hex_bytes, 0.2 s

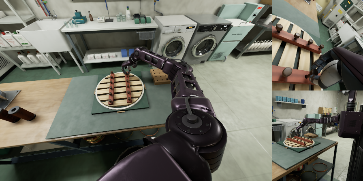R -73 463 539, -1 100 -1, -94 -1 34, 11, tips 13 26 104, 21 49 106, 6 50 105, -9 36 47, -18 35 43. Base. Head -38 52. Camera 571, 0 78 62, 100 0 0

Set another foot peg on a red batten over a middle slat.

7FD80381A800800800FFF8058137F87FA7F47F4800800800800800800800800800800800800800800
